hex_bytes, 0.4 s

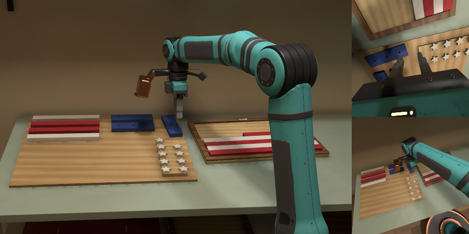R 41 716 1546, 6 99 -11, 16 -12 -98, 37. Camera 823, 2 43 90, 100 -5 0

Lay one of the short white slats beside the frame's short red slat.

3637C47D98797F3830A96
